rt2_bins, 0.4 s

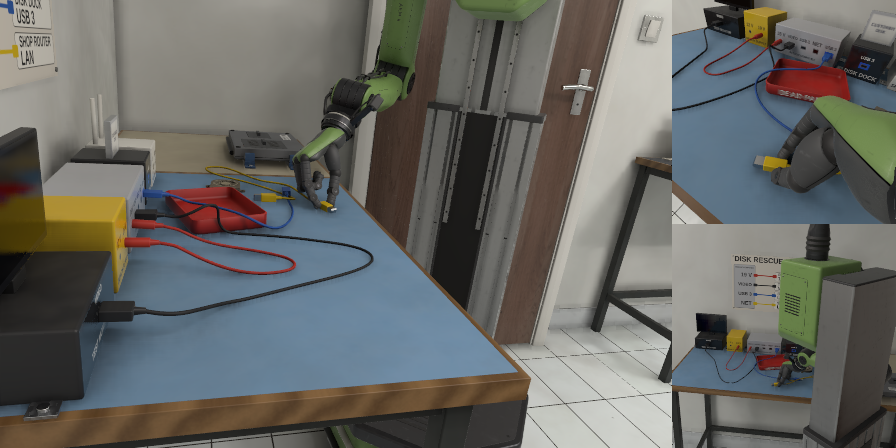R 356 -187 16, 23 38 -90, 80 -60 -5, 3, tips 14 34 125, 16 61 126, 6 44 74, -10 40 66. Base. Camera 1132 177 268, -87 -37 -33, -42 90 10

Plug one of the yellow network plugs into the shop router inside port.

0 128 128 128 128 128 128 254 129 129 128 128 128 128 128 128 128 128 128 128 128 128 128
